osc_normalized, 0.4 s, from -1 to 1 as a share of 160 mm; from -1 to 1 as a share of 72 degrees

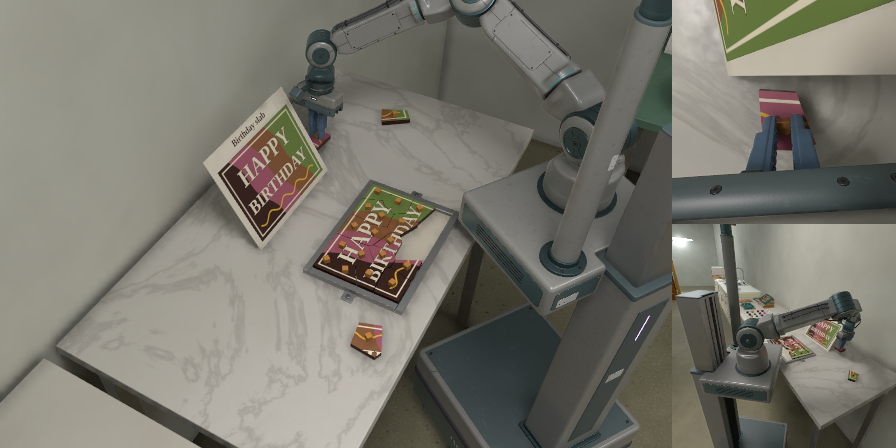R 556 381 60, -8 11 -99, 85 53 -1, 12. Base. Camera -635 915 1124, 61 -30 -73, -45 -90 0

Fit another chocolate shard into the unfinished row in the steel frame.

[-0.202, -0.110, 0.094, 0.001, -0.002, 0.471, 0.79, 0.000, 0.000, 0.000]
